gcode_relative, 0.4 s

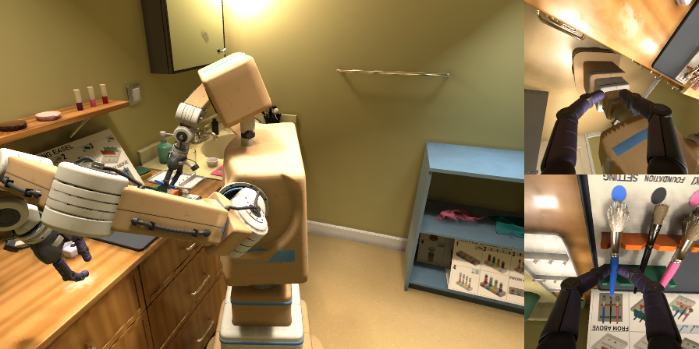R 367 -335 69, 36 -13 -93, 34 94 0, 6, tips 0 -8 145, 0 15 147. L 391 251 149, -18 -43 -88, 20 -90 40, 21, tips 0 19 146, 0 -19 147. Base. Camera -32 853 640, 3 -91 -41, -100 -3 -1

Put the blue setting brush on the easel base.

T1 G91 G1 X-0.6 Y-0.4 Z-3.8 A0.0 B0.0 C0.0 S0.0
T1 M100 (thumb) 0.0 0.2 -0.4
T1 M100 (index) 0.0 1.4 1.4
T2 G91 G1 X0.1 Y0.3 Z-0.1 A0.0 B0.0 C0.0 S20.8
